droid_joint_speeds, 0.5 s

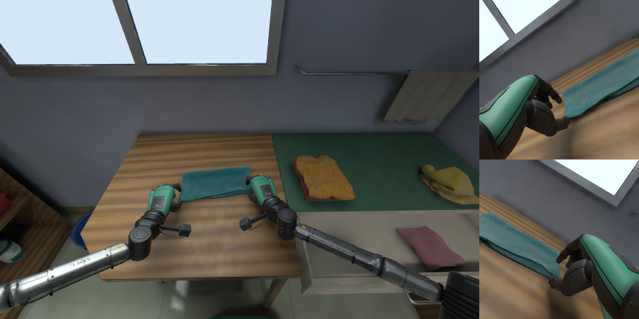R joints 29 35 -66 95 -41 -34 97, 522 -34 819, 52 28 -81, 80 17 58, 16, tips 15 25 124, 15 68 125, 7 44 74, -10 40 66, -21 39 60. L joints 20 56 -63 107 -45 -46 114, 491 208 820, 58 -11 -81, -81 -8 -58, 16, tips 15 -25 124, 15 -68 126, 6 -43 75, -10 -40 66, -21 -39 59. Torso joints 315. Base. Head 0 41. Camera 108 0 1375, 71 0 -70, 0 -100 0

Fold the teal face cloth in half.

[0.29, 0.46, -0.18, 0.50, 0.84, -0.02, -0.48, 0.83, 0.000, 0.000, 0.000, 0.000, 0.000, 0.000, 0.000, 0.000, 0.000, 0.000, 0.000, 0.000, 0.000, 0.000, 0.000, 0.22, 0.54, -0.04, 0.34, 0.72, 0.53, -0.43, 0.83, 0.000, 0.000, 0.000, 0.000, 0.000, 0.000, 0.000, 0.000, 0.000, 0.000, 0.000, 0.000, 0.000, 0.000, 0.000, 0.000, 0.000, 0.000, 0.000, 0.00, 0.00]
